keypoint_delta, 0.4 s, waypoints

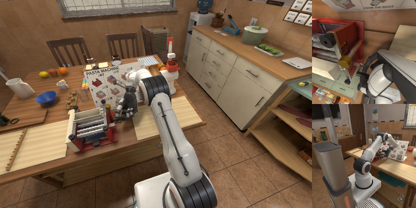R -222 607 456, -22 -4 -97, 2 100 -5, 2, tips 27 49 155, 29 81 157, 9 64 88, -14 62 79, -31 60 71. Base. Head -18 46. Camera 725, 0 72 70, 100 0 0

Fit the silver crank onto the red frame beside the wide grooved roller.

R496499499500505500500496501t501510495i499491494m500500499r499500500l500500500 B500500500 E501500
